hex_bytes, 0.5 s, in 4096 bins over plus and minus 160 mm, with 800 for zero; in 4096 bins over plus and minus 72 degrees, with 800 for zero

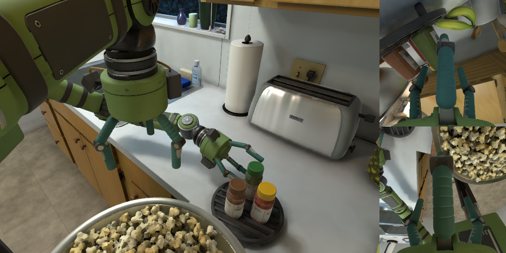R -74 248 272, 0 100 0, 2 0 -100, 102. L 155 420 391, 70 15 -70, 71 -3 70, 74. Camera 503, 0 57 82, 100 1 0

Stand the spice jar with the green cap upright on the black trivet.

8008018008008008000005CD7D83A682B89C80201E
